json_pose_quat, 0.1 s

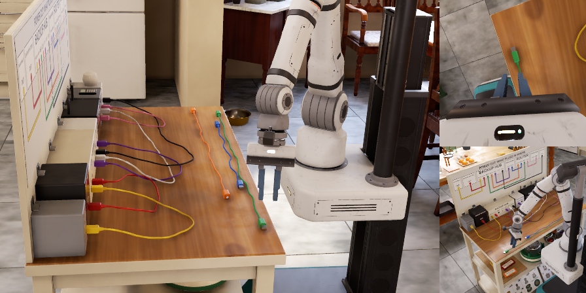R 280 349 818, 5 26 -97, 98 -20 0, 22. Base. Camera 555 1654 1471, -11 -92 -37, -99 11 3
{"arm": {"position": [0.280, 0.349, 0.818], "rotation": [0.083, -0.768, -0.627, -0.102], "gripper": 0.022}, "base": [0.000, 0.000, 0.000]}

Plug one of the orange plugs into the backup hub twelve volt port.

{"arm": {"position": [0.279, 0.349, 0.821], "rotation": [0.074, -0.819, -0.558, -0.109]}}
